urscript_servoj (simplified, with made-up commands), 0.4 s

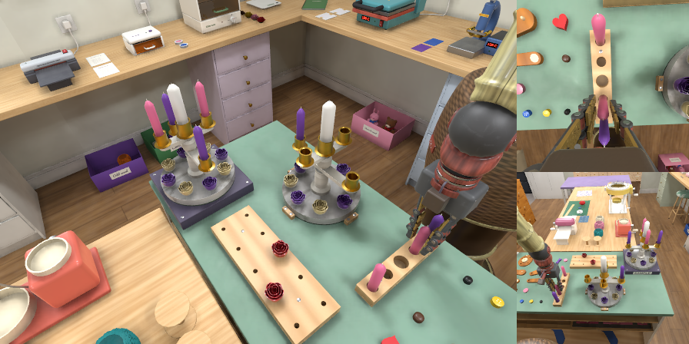R joints -58 11 44 101 0 23 7, 274 390 82, 0 1 -100, 78 -63 0, 28. Torso joints 279. Camera 468 812 639, 25 -67 -70, -96 -28 -7
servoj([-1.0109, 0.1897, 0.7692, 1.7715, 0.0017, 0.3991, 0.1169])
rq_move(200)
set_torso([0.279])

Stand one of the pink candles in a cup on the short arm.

servoj([-1.0103, 0.1882, 0.7695, 1.7732, 0.0020, 0.3987, 0.1163])
rq_move(232)
